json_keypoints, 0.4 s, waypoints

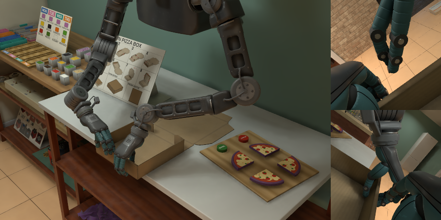R 405 32 931, 2 30 -95, 9 95 30, 96, tips 14 -10 124, 21 104 125, 4 104 125, -13 105 121. L 395 139 886, -1 0 -100, -100 2 1, 25, tips 15 -27 125, 21 -66 125, 4 -67 125, -13 -67 122. Base. Camera 1133 1084 1793, -62 -62 -49, -71 71 0
{"right": {"points": [402.7, -3.5, 1046.1, 400.2, -23.1, 914.3, 410.6, 87.2, 948.7], "thumb": [14.3, -10.3, 123.6], "index": [21.3, 104.1, 124.8], "middle": [4.1, 104.4, 125.2], "ring": [-12.5, 104.8, 121.4]}, "left": {"points": [396.1, 138.7, 1006.0, 372.6, 139.2, 886.3, 417.2, 138.2, 885.8], "thumb": [15.1, -26.8, 124.7], "index": [20.8, -66.3, 125.5], "middle": [3.7, -66.5, 125.0], "ring": [-12.7, -66.8, 121.8]}, "base": [0.0, 0.0, 0.000]}

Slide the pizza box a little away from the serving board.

{"right": {"points": [402.4, -3.6, 1045.8, 400.5, -23.4, 914.0, 409.4, 87.1, 948.3], "thumb": [15.0, -10.3, 123.6], "index": [21.4, 103.8, 125.1], "middle": [4.3, 104.0, 125.0], "ring": [-12.4, 103.8, 121.9]}, "left": {"points": [395.9, 138.9, 1006.0, 373.3, 139.0, 886.2, 416.8, 138.6, 885.8], "thumb": [15.1, -28.8, 123.7], "index": [20.7, -66.4, 125.5], "middle": [3.8, -67.4, 125.0], "ring": [-12.7, -66.3, 120.8]}, "base": [0.8, -0.1, 0.000]}
